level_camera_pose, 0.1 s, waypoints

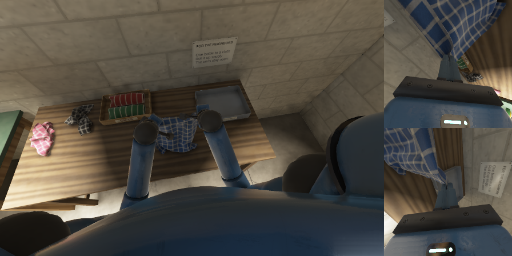R 36 601 411, -13 74 66, -13 -67 73, 3. L -181 613 370, -13 74 66, -60 47 -65, 2. Base. Camera 928, 0 88 48, 100 0 0
R509650353487574566487433573003 L455653343487574566440547435002 B500500500

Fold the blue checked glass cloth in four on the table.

R508656360487573567487432572004 L453659349487571569440550438004 B500499500
